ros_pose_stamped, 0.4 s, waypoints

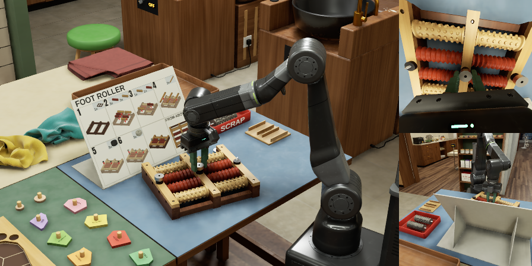R 493 120 83, 0 0 -100, 30 95 0, 29. Base. Camera -529 1541 1168, 51 -71 -48, -81 -58 -1
pose: {position: {x: 0.4931, y: 0.1203, z: 0.0828}, orientation: {x: 0.153, y: 0.988, z: 0.001, w: 0.000}}
gripper: {position: 0.0287}
base: {forward: 0.0000, left: 0.0000, turn_left: 0.000}

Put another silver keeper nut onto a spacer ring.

pose: {position: {x: 0.4929, y: 0.1201, z: 0.0813}, orientation: {x: 0.561, y: 0.828, z: 0.000, w: 0.000}}
gripper: {position: 0.0171}
base: {forward: 0.0001, left: 0.0000, turn_left: 0.000}
